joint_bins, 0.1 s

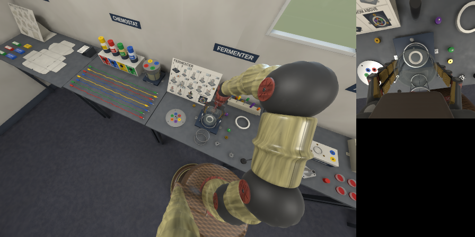R joints -17 13 31 101 0 35 26, 517 153 937, 0 0 -100, -15 -99 0, 107. Torso joints 251. Base. Camera 35 218 1721, 40 17 -90, 40 -92 0

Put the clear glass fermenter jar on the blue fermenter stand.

128 132 129 126 127 127 128 196 128 128 128 128
